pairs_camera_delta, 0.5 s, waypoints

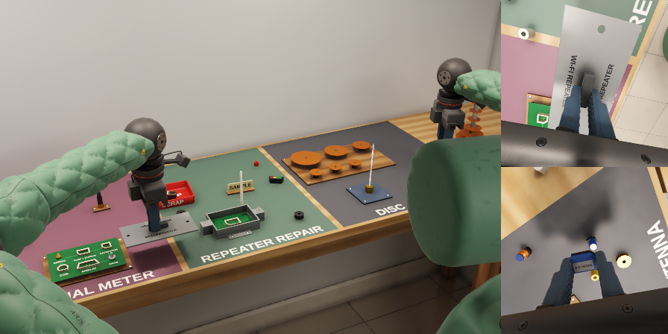R 542 -60 1581, 2 88 47, 8 47 -88, 29. L -214 126 1248, 2 88 47, 39 43 -81, 11. Camera 1560, -2 -88 -47

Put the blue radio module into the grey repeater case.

R: position x=-185 y=-1 z=-52 rotation rx=+0.6 ry=+17.9 rz=+9.6 grip=-29 | L: position x=+0 y=+0 z=+1 rotation rx=+0.0 ry=+0.1 rz=+0.0 grip=-11
